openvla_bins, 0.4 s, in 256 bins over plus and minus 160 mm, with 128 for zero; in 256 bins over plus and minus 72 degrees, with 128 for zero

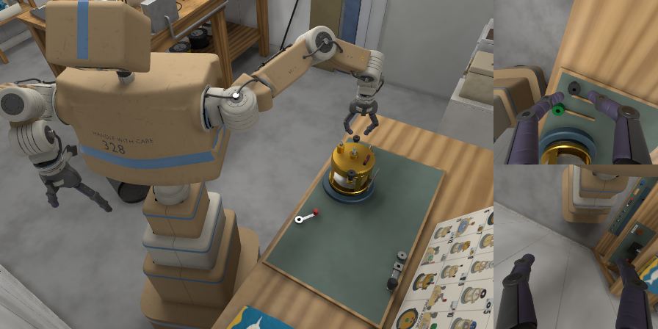R -422 104 921, 8 67 74, 98 6 -16, 126, tips 0 -74 146, 0 74 147. L 408 -121 1323, 8 67 74, 98 7 -17, 37, tips 0 27 146, 0 -26 147. Base. Camera 999, -8 -67 -74

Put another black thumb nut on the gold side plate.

128 128 128 128 128 128 255 128 128 128 128 128 128 127 135 135 128 128 128 74 128 128 128 128 128 128 128 128 128
